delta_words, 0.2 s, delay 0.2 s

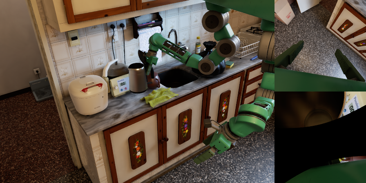R 6 700 1462, -35 92 -18, -45 0 89, 29. L 202 658 660, -52 81 28, 51 3 86, 104. Base. Camera 930, -4 50 87, 100 7 0

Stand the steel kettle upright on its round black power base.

R right 50 up 51 away 69 cw 6 tipleft 1 close 29 L right 0 tipaway 0 B500500500
